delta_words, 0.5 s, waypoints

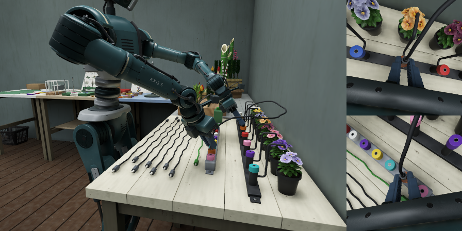R 125 252 679, 47 81 36, 59 1 -81, 14. L 304 239 913, 57 81 -15, -24 -2 -97, 14. Base. Camera 322, 0 22 97, 100 0 0

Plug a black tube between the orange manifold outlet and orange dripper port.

R left 4 down 22 near 3 tipnear 1 tipleft 3 close 14 L left 2 down 21 away 3 tipaway 1 tipleft 2 close 14 B500500500
